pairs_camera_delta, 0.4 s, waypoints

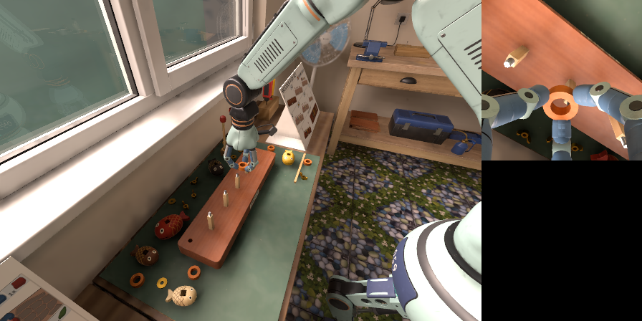R 7 12 700, 1 74 67, -30 64 -70, 25, tips 0 -21 146, 18 10 146, -18 10 146. Base. Camera 592, -1 -78 -63

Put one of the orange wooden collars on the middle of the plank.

position x=-17 y=+9 z=-8 rotation rx=-0.1 ry=+1.6 rz=+1.2 grip=-15 thumb thumb_x=+0 thumb_y=+10 thumb_z=-4 index index_x=-13 index_y=-7 index_z=-6 middle middle_x=+13 middle_y=-8 middle_z=-7 | base forward=+0 left=+0 turn_left=+0.0
